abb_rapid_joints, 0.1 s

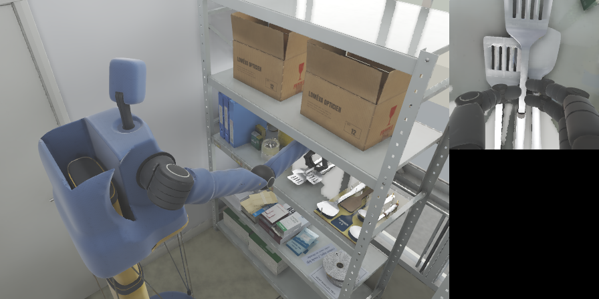R joints 57 -5 -7 41 21 -109 -106, 1025 -127 1026, -20 5 -98, -4 100 6, 5, tips 0 -16 159, 15 11 161, -15 11 160. Torso joints 931. Base. Camera -280 -1053 2371, 46 64 -62, 80 -60 -3
MoveAbsJ [56.7,-5.3,-6.8,40.7,21.4,-109.3,-105.7], vmax, fine, tool0;
g_MoveTo 4.8;
Set_thumb [0.0,-16.0,159.2];
Set_index [15.2,11.2,160.8];
Set_middle [-15.2,11.3,160.4];
Set_torso [931.1];
Set_base [0.0,0.0,0.0];

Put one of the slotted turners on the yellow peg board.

MoveAbsJ [56.6,-5.1,-7.1,41.9,21.3,-110.4,-105.5], vmax, fine, tool0;
g_MoveTo 0.0;
Set_thumb [0.0,-5.5,153.0];
Set_index [15.2,3.1,156.5];
Set_middle [-15.2,4.1,156.2];
